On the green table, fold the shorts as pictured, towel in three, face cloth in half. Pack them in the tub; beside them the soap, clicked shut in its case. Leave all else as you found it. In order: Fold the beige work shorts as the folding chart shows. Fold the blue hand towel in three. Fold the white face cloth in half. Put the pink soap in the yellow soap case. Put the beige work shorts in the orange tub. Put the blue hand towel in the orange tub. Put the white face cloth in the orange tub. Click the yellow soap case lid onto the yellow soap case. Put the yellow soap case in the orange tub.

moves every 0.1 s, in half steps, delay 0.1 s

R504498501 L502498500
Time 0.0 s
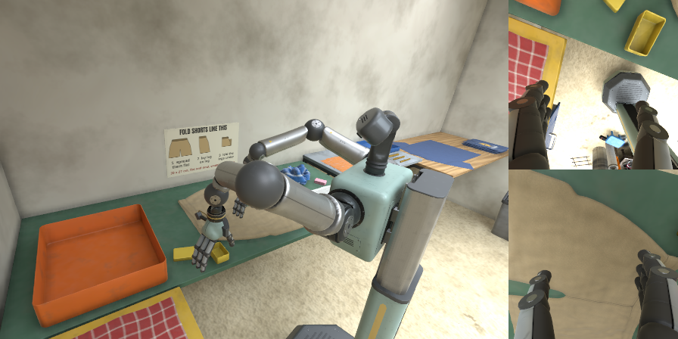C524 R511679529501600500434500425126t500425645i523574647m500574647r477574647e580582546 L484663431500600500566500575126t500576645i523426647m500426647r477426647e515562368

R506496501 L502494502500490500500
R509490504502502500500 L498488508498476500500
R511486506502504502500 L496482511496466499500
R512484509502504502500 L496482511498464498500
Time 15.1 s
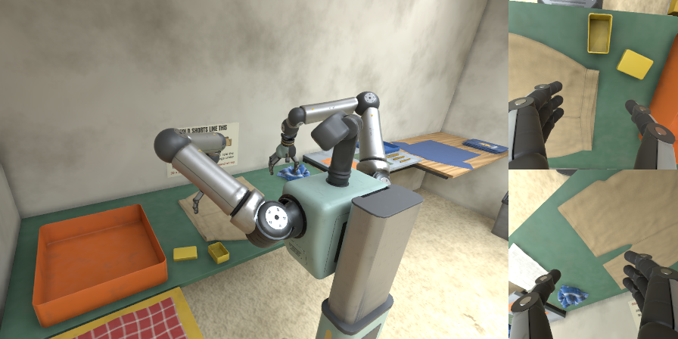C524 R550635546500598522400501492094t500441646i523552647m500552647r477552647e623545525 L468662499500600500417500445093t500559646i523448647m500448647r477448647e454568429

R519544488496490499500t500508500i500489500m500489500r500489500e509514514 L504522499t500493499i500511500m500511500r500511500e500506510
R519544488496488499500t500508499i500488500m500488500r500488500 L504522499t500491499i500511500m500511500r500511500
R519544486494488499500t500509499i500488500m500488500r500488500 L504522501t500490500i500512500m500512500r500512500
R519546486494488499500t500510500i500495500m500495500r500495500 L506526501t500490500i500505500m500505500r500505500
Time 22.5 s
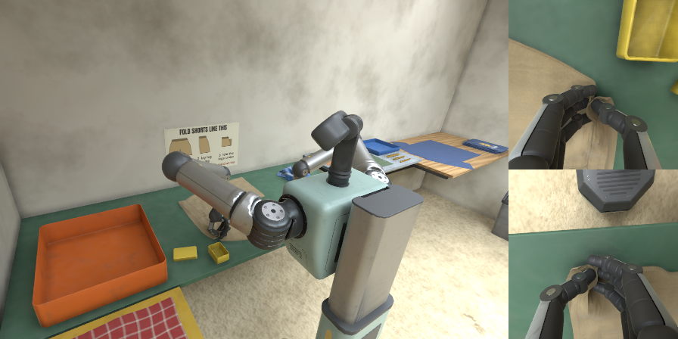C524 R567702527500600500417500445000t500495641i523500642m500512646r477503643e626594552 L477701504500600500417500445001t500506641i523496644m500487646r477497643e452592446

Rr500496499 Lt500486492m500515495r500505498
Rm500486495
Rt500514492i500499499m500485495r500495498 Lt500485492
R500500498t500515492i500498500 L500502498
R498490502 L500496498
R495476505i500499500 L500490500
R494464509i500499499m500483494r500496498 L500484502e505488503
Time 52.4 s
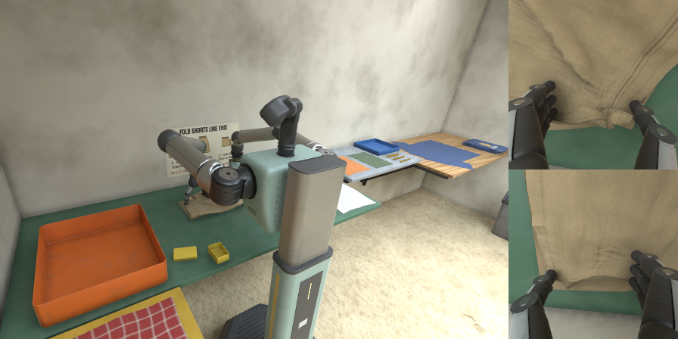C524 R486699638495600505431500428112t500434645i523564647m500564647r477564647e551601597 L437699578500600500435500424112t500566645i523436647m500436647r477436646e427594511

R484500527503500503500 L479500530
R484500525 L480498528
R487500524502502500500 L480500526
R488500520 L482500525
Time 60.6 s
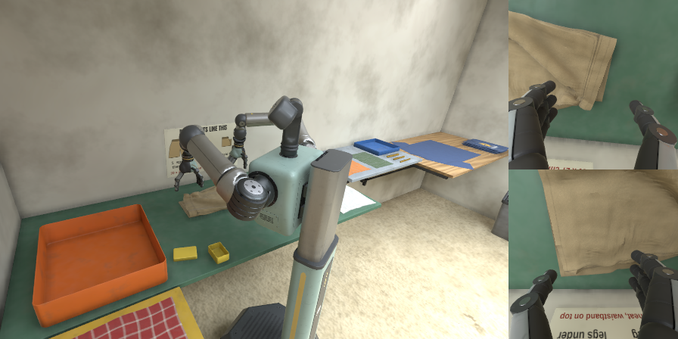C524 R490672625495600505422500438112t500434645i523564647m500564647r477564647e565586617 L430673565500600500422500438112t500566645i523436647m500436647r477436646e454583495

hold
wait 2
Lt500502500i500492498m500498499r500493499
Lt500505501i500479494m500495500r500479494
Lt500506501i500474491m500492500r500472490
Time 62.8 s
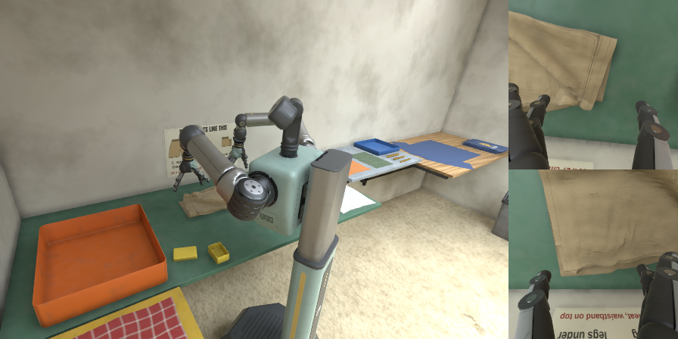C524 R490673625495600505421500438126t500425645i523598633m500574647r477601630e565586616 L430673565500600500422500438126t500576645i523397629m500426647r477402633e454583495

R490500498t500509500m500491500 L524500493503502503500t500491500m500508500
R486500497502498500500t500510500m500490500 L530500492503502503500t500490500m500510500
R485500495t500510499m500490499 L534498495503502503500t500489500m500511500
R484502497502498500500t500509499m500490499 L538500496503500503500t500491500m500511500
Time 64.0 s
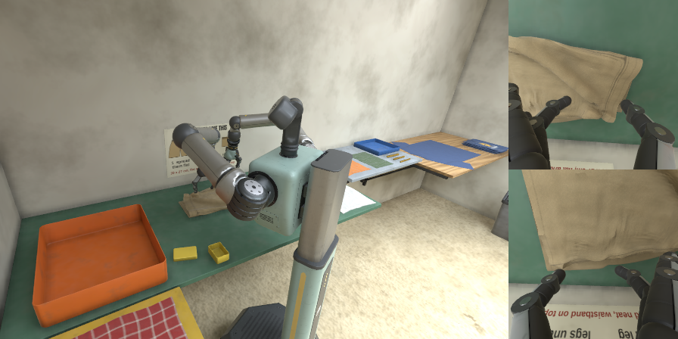C524 R480676625493599508424500434073t500449645i523598633m500539647r477602629e556586615 L453675565494600508420500440073t500551646i523397629m500460647r477402633e449580489

R480510498t500509500m500495500 L551510501503502503500t500491499m500505499
R480512498502496500500t500509500 L551510503504502501500t500492499
R482512498504496501500t500509500 L551512503506502501500t500491500e513502515
R480512496t500506500m500499500 L549514502505502503500t500500499m500501500e515502516
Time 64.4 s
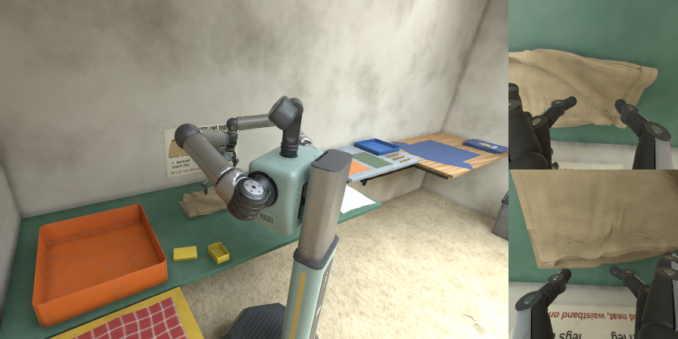C524 R475679625492599509426500432057t500458645i523598633m500532647r477602629e552587615 L464677566492599511419500441056t500542645i523397629m500468646r477402633e450581491

R480510496502498502500t500506499i500503497m500489498r500498502 L549514502503502503500t500494499i500502502m500512498r500497497
R482512498502496502500t500501500i500504496m500499500r500501500 L548514504503502503500t500499500i500500501m500501501r500495496
R484514499t500504500m500501500 L546514506503502503500t500495500
R484514499502496502500i500504496 L543516507506502501500t500498500m500499500
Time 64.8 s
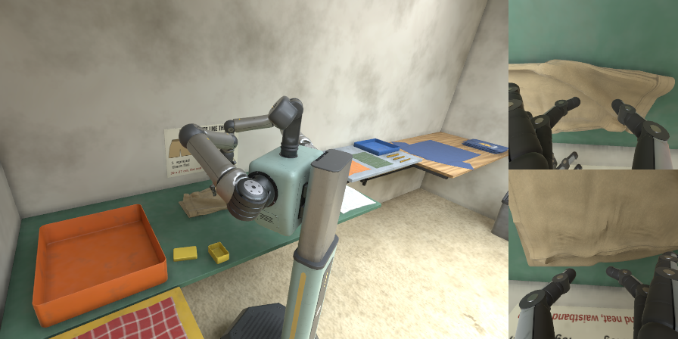C524 R471682625491599510428500431044t500464645i523598634m500526646r477602630e548589614 L474681567490599514418500443045t500537644i523398630m500474646r477402633e454582494

R484514499 L541516507506502501500t500496500m500497500
R486514497 L538516506503502503500i500499499
R486514497502498500500 L537516508
R486514497502496500500 L535516508502502500500
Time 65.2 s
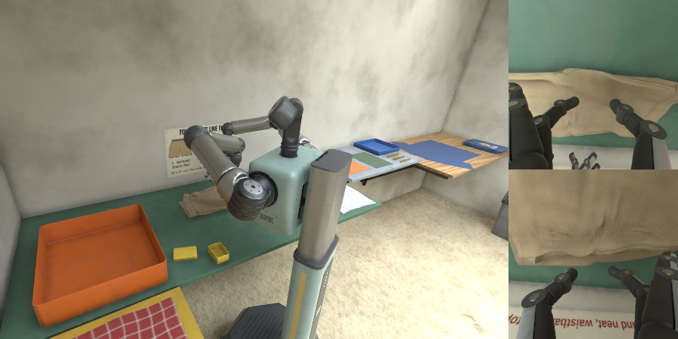C524 R467686626490599510429500429046t500467645i523597634m500530646r477602630e545591614 L483685569488598517417500444046t500534645i523399630m500470646r477398630e458585499

R488514497i500504497 L533516507504502501500
R490512498500498500500 L529516508i500498498
R490510498500498502500e487500495 L527514508503500503500
R492512498502498502500i500504496e487500495 L525512507
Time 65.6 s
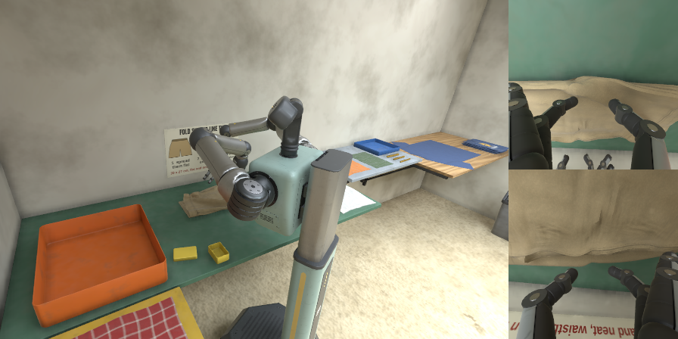C524 R465689626490599510431500428046t500467645i523598633m500530646r477601630e542592613 L490689571488598518417500444046t500533645i523399631m500469646r477398630e462587503

R493510496502498500500e488510497 L525512505502502500500
R495508497500498500500i500504497e488510497 L521512507502502500500
R494506499 L515510505
R497502497
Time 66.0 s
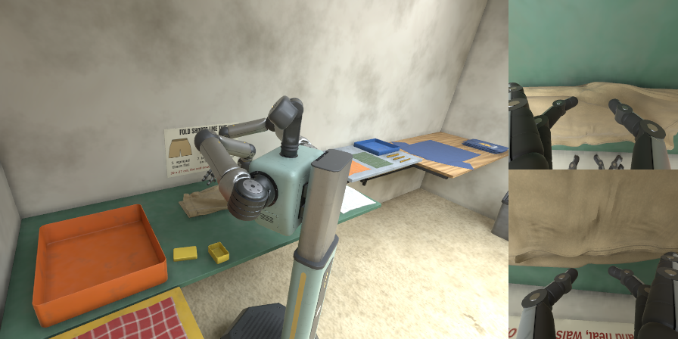C524 R463692626489599510432500427046t500467645i523599632m500530646r477601630e540593612 L495692574487597520416500445046t500533645i523399631m500469646r477398630e466590506

R501500496i500501499
L501498496
hold
hold
hold
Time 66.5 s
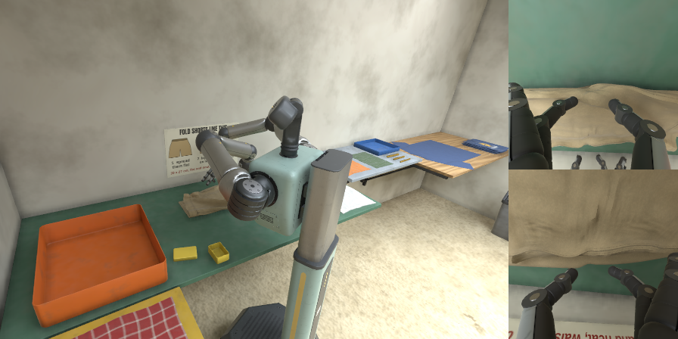C524 R462692626489599510432500427046t500467645i523602629m500530646r477601630e539593612 L496692574487597520416500445046t500533645i523399631m500469646r477398630e466590506

R498498498
L498498498
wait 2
R500498498 L501500496
R500502498 L500504498500498500500
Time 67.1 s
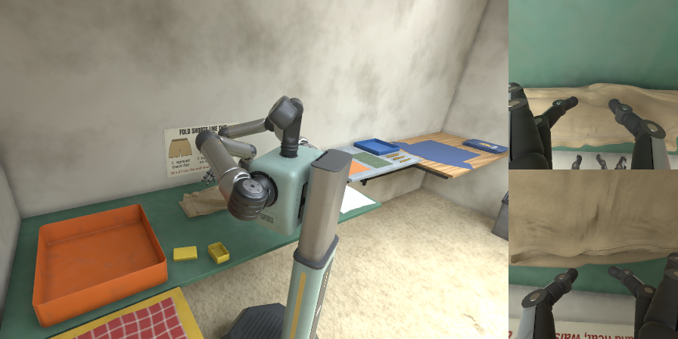C524 R462692626489599510432500427046t500467645i523602629m500530646r477601630e539593612 L496692574487597520416500445046t500533645i523399631m500469646r477398630e466590506

R498508498 L498508498500494500500
R498514498 L497512497500492500500
R497518497502502500500 L496516499502492500500
R497520497502504500500 L496518499502490500500
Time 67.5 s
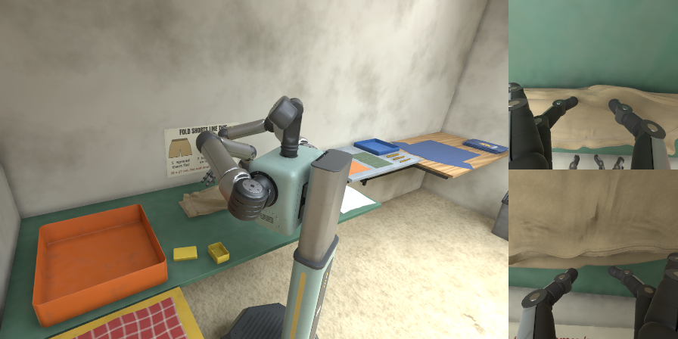C524 R462694626489599510432500427046t500467645i523602629m500530646r477601630e538594612 L495694574486597519418500442046t500533645i523399631m500469646r477398630e466592507

R497520495 L496518499500490500500
R497520495500502500500 L496516499500490500500
R497520497 L498516500500492500500
R498516498500502500500 L498514500500492500500e499526504
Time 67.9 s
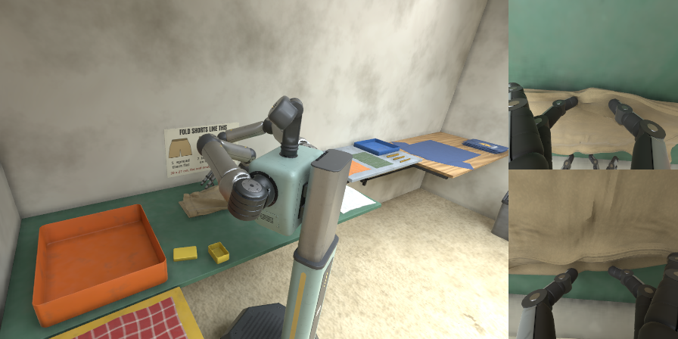C524 R461699626489599511430500428046t500467645i523602629m500530646r477601630e536597612 L494699575485597519423500436046t500533645i523399631m500469646r477398630e467595508

R498512498 L498512498500494500500e497528503
Le498516502
L498504498
Lt500501501
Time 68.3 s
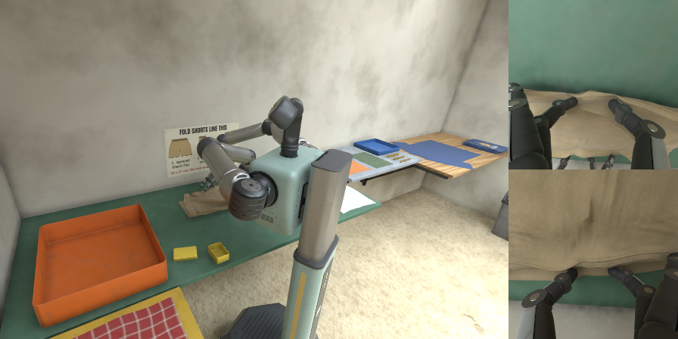C524 R460702626489599511429500429046t500467645i523602629m500530646r477601630e535599612 L494701575484597518426500433046t500532644i523399631m500469646r477398630e467599509

Rm500501500 L498504498500498500500
hold
hold
hold
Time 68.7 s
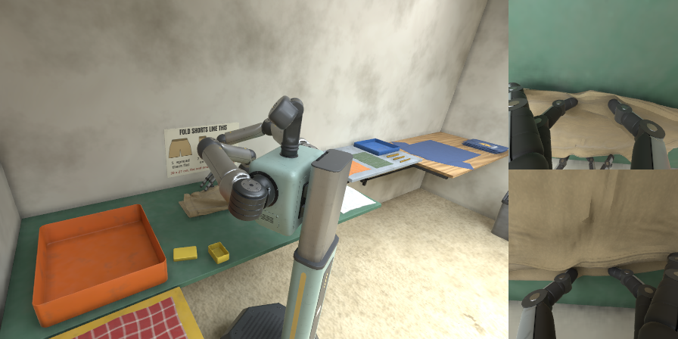C524 R460702626489599511430500429046t500467645i523602629m500530646r477601630e535599612 L494701575484597518426500433046t500532645i523399631m500469646r477398630e467599509

hold
R500502498t500502500m500499501r500501499 Lt500499501i500498498m500501501
Rt500505499m500495499 Lt500497500m500505500r500499499
Rt500512497i500496504m500484496r500498501 Lt500488498i500501501m500518496r500502501
Rt500519495i500494505m500474492r500495504 Lt500480494i500504503m500529490r500505504
Rt500516496i500494505m500479494r500493506 Lt500483495i500507505m500524492r500507506
Rt500510498i500494505m500491498r500494504 Lt500489498i500507506m500510498r500506505
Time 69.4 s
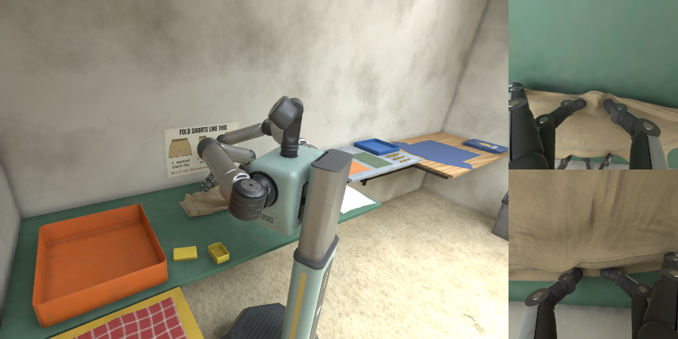C524 R460703626489599511430500429017t500478643i523599633m500513642r477596635e535599611 L493701575484597517426500432016t500521643i523402633m500488641r477404635e467599509

R501496496t500503500i500497503m500500501r500499501 Lt500497500i500504503m500500502r500501501
Rt500496502i500501499m500509504r500504497 Lt500504502i500498498m500491504r500497497
Rt500490503i500505496m500516505r500509493 Lt500510503i500492494m500484505r500492493
Rt500489503i500505496m500516505r500506495 Lt500512503i500491492m500483505
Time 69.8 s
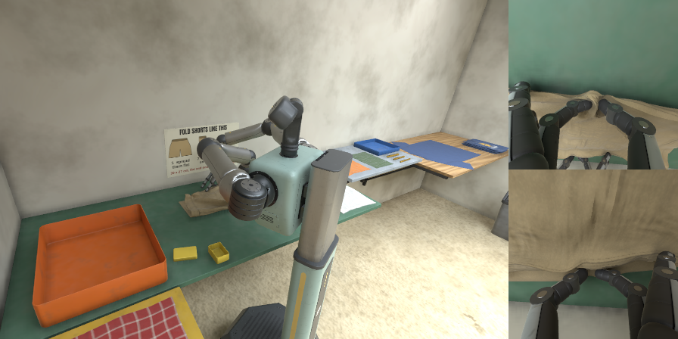C524 R460703626489599511430500429013t500482642i523595636m500512643r477595636e535599612 L494701575484597518426500433010t500517642i523406636m500489642r477406637e467599509

Rt500490502m500512503r500505496 Lt500512503i500493494m500484504r500491493
Rt500492502i500504496m500509502r500504496 Lt500511502m500488503
Rt500493501i500503497m500508501 Lt500509501m500489502r500494495
Ri500503497m500508501 Lt500508501
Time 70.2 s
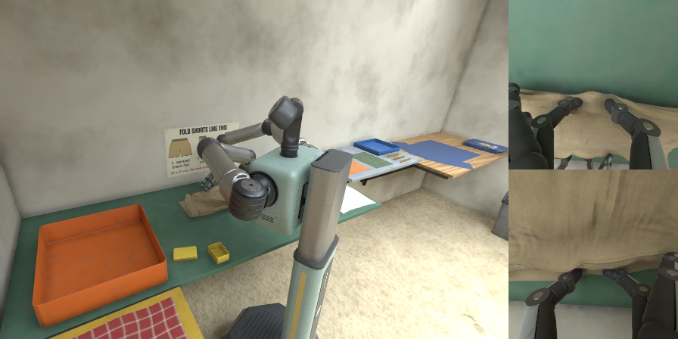C524 R460702626489599511430500429032t500474645i523600632m500523646r477601631e535599612 L494701575484597518426500433033t500527645i523398629m500476646r477401632e467599509

Rt500501500m500499500 Lt500499500m500501500
Rt500508498i500502498m500488497r500498502 Lt500489498i500503503m500514497r500501500
Rt500516495i500499501m500476492r500495504 Lt500480494i500505504m500527490r500504503
Rt500523492i500496503m500467486r500494505 Lt500475491i500506505m500534485r500506505
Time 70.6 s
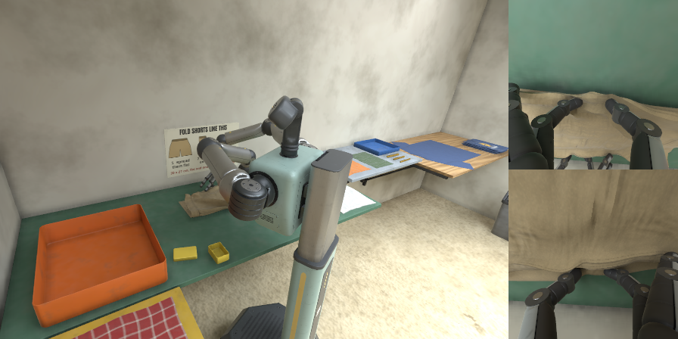C524 R460702626489599511430500429028t500475644i523599633m500520645r477602630e535599612 L494701575484597518426500433027t500525644i523399630m500480645r477400631e467599509

Rt500521492i500495504m500473487r500494505 Lt500479492i500506505m500526488r500506505
Rt500512497i500494505m500488496r500494505 Lt500489497i500506505m500509498r500506505
Rt500491505i500507494m500519510r500506495 Lt500492498i500504503m500507499r500504502
Rm500519509r500507494 Lt500498501i500498499m500499503r500498498
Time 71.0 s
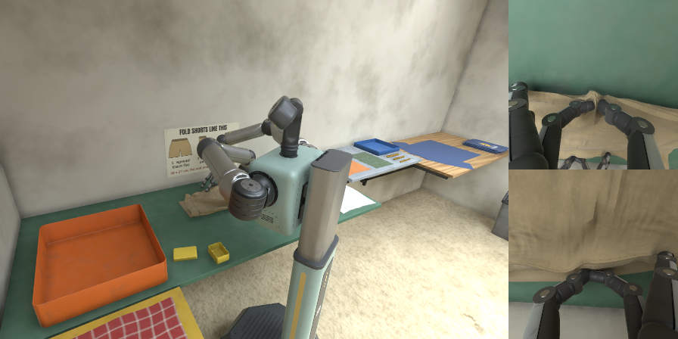C524 R460703626489599511430500429000t500488641i523594637m500501638r477595636e535599612 L494701575484597518426500433001t500514642i523406636m500495640r477406636e467599509

Rt500493504m500512507 Lt500503502i500492494m500494505r500492493
Ri500504496m500506502 Lt500499500i500498498m500500502r500497498
Rt500501501i500503497m500500501 Lt500493498i500502501m500509497r500505503
Rt500506498i500501499m500491497r500498501 Lt500491497i500506504m500512495r500506505
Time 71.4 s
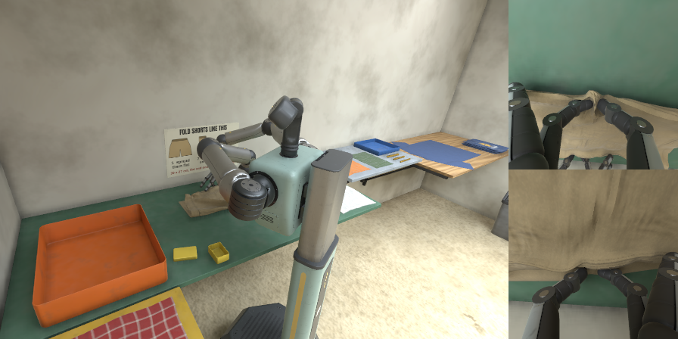C524 R460702626489599511430500429015t500482645i523600632m500514646r477602629e535599612 L494701575484597518426500433003t500514643i523403634m500493643r477402633e467599509

Rt500513495i500499500m500481492r500495505 Lt500493498i500504503m500509497r500507505
Rt500515493i500496503m500478489r500494505 Lt500496499i500502501m500505498r500507504
Rt500519491i500495504m500476486r500494505 Lt500490497i500499499m500513494r500507504
Rt500518492i500496503m500479488r500493506 Lt500482492m500524486r500507504
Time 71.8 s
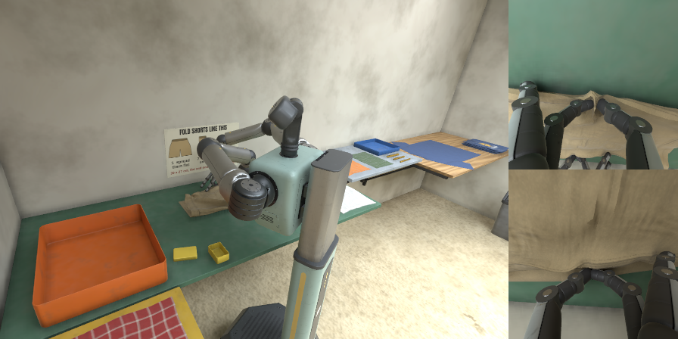C524 R460703626489599511430500429000t500490642i523593637m500502641r477595635e535599612 L494701575484597518426500433001t500513643i523413641m500495643r477413640e467599509

Rt500517492i500497502m500478487r500495504 Lt500480491i500497498m500526484r500506503
Rt500517492r500497502 Lt500480490i500497498m500527483r500506503
Rt500517491i500498501m500477486 Lr500506503
hold
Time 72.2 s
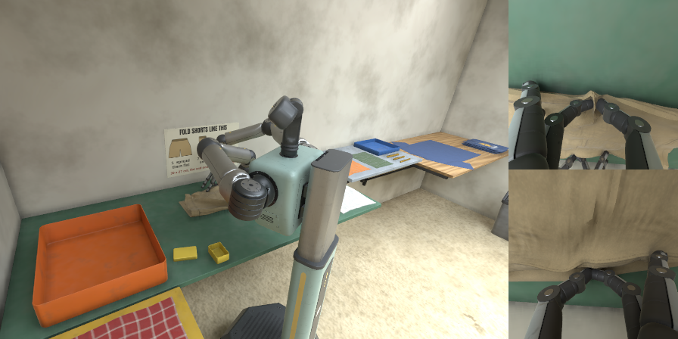C524 R460703626489599511430500429000t500491642i523589640m500503642r477590639e535599612 L494701575484597518426500433000t500512643i523413642m500494644r477418643e467599509

Rr500498501
Rr500497501 Li500498499
Rr500497502
Rr500496502
Rr500495503
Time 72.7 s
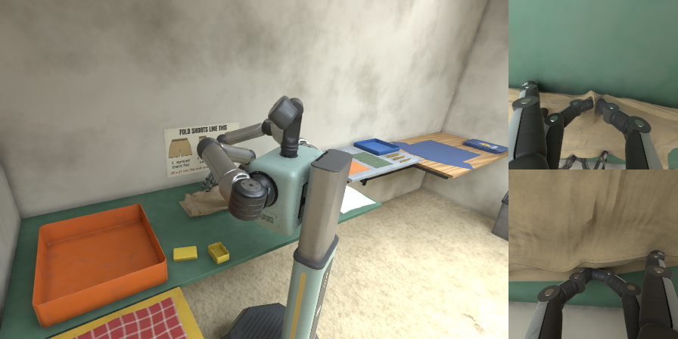C524 R460702625489599511430500429000t500491642i523587641m500503642r477587641e535599612 L494701575484597518426500433000t500512643i523412641m500494644r477422645e467599509

R502496498t500515492i500502498m500480488r500497501
R500490498498500498500t500505498m500493497r500507495
R500486498497500497500t500494502i500510493m500509503r500513492
R498486498497500497500t500489502i500518486m500515504r500513491
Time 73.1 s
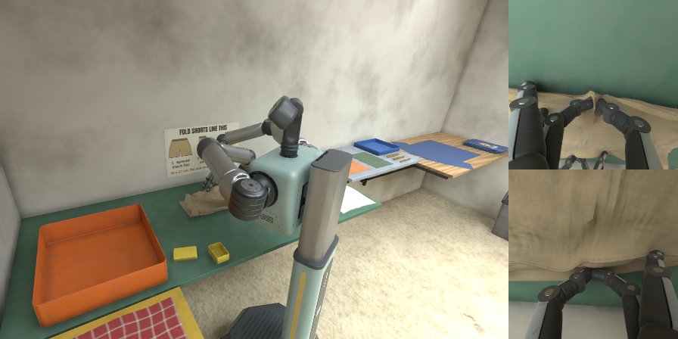C524 R460702626490599510429500429000t500491642i523586642m500503642r477584642e535599612 L494701575484597518426500433000t500512643i523412640m500494644r477422645e467599509

R500488500498500498500t500493502i500517487m500512504r500513490
R500492498498500498500t500492502i500510492m500511503r500506495
R500496498498500498500t500491501m500509501r500509492
R500498498498500498500t500489500m500510500
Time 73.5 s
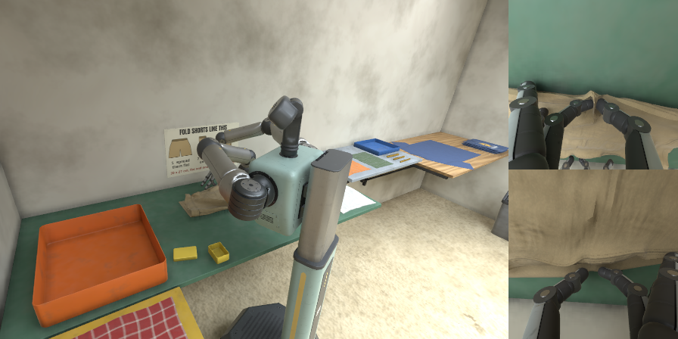C524 R460700626491599508429500429015t500483644i523601631m500516646r477597634e534598611 L494701575484597518426500433000t500512643i523412640m500494644r477422645e467599509

R500498498497500497500t500488500m500512500r500504496
R500498498497500497500t500487500m500512500r500503497
R500498498497500497500t500488500m500512500
R500498498497500497500m500508500r500503498
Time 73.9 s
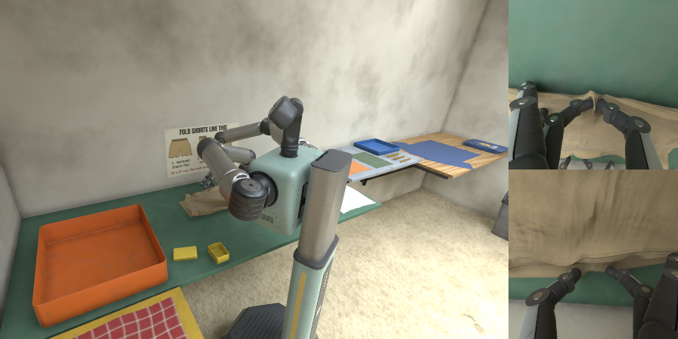C524 R460700626493600506430499429039t500471645i523602629m500528647r477600632e533598610 L494701575484597518426500433000t500512643i523412640m500494644r477422645e467599509

R500498498497500497500
R500498498497500497500
R501498496495500497500
hold
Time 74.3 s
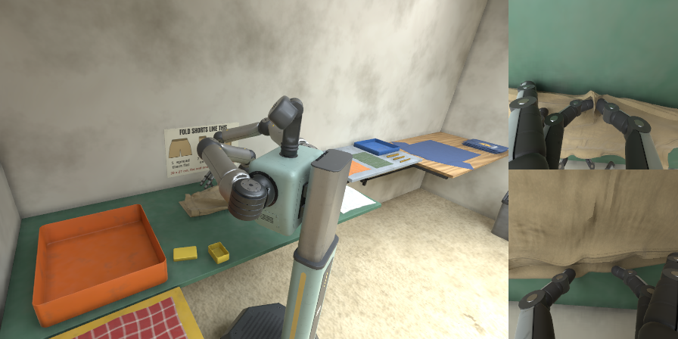C524 R460700626495600503429499429055t500463645i523602629m500536647r477602630e531599609 L494701575484597518426500433000t500512643i523412640m500494644r477422645e467599509

R500498498497500497500
R502498498497500497500
R500498498
R500498498498500498500
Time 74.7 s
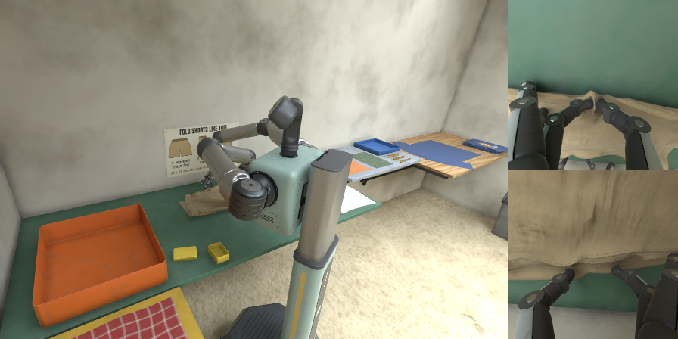C524 R460700626497600499429498429055t500463645i523602629m500536647r477602629e529599608 L494701575484597518426500433000t500512643i523412640m500494644r477422645e467599509

hold
R501502496
R501508496
R503510497
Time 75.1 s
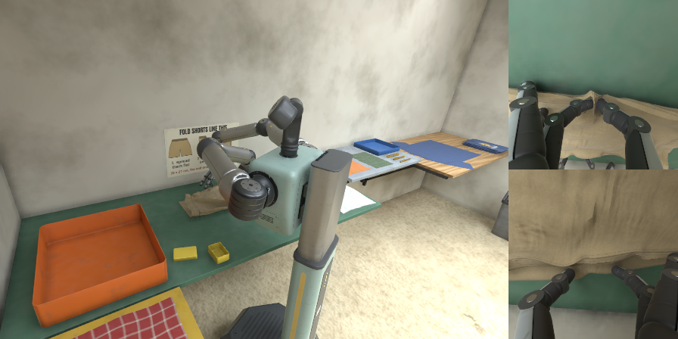C524 R460700626499600499429498429055t500463645i523602629m500536647r477602629e528600608 L494701575484597518426500433000t500512643i523412640m500494644r477422645e467599509

R503508497
R503508497
R501506496
hold
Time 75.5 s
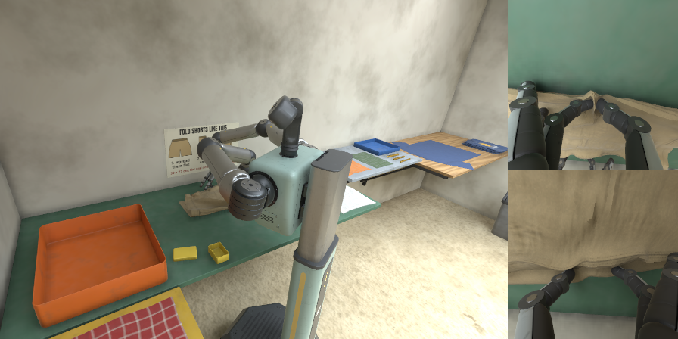C524 R460702626498600499429498429055t500463645i523602629m500536647r477602629e528601608 L494701575484597518426500433000t500512643i523412640m500494644r477422645e467599509

L500502498
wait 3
Rt500502500m500499500
Rt500504500m500494499
Rt500510499i500497502m500485498r500495504
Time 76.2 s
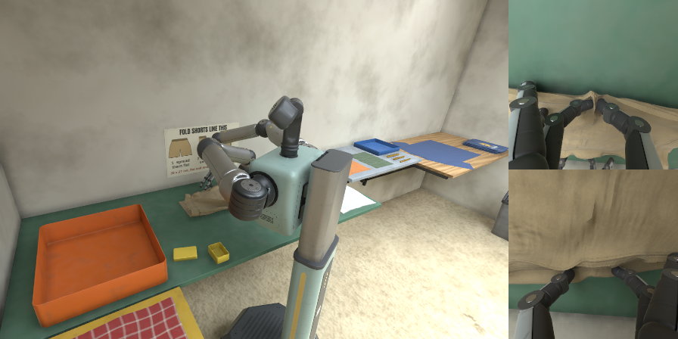C524 R460702626499600499429499429055t500463645i523602629m500535647r477602629e528601608 L494701575484597518426500433000t500512643i523412640m500494644r477422645e467599509

R503504497t500515498i500494505m500478495r500494505
Rt500519496i500494505m500476493r500494505
Rt500515497i500494505m500485496r500494505
Rt500509499i500495504m500495500r500495504
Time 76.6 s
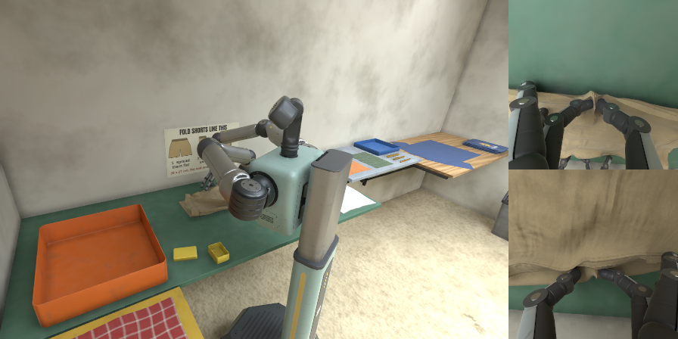C524 R460703626499600499429499429020t500475643i523597634m500513641r477597634e528601608 L494701575484597518426500433000t500512643i523412640m500494644r477422645e467599509

Rt500501501i500499501m500504503r500498501
Rt500494502i500505496m500513504r500505496
Rt500489503i500508494m500518504r500509493
Rt500488503
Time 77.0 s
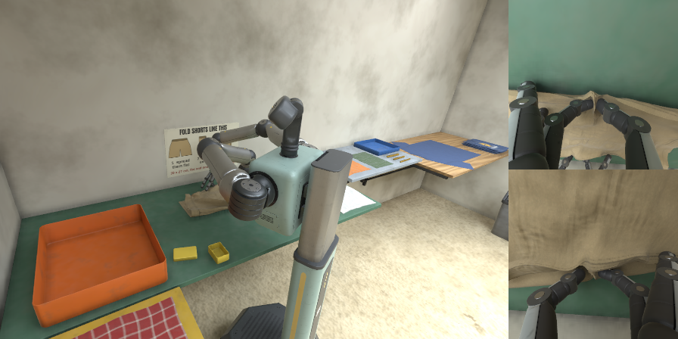C524 R460703625499600499429498429021t500478643i523597634m500517644r477596634e528601608 L494701575484597518426500433000t500512643i523412640m500494644r477422645e467599509

R502502498t500488503i500504496m500510502
Rt500489502i500503497m500507501
Rt500490502m500505501
Rt500496501i500503497m500502500
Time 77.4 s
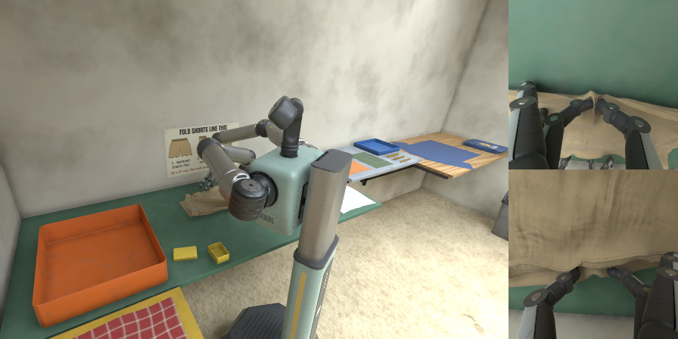C524 R460702625498600499429498429041t500470644i523599632m500529646r477602629e528601608 L494701575484597518426500433000t500512643i523412640m500494644r477422645e467599509

Rt500504500i500502498m500493499
Rt500511498i500499500m500483496r500497503
Rt500517495i500497502m500474492r500494505
Rt500516496i500495504m500480494r500492506
Rt500510498i500496503m500490498r500493505
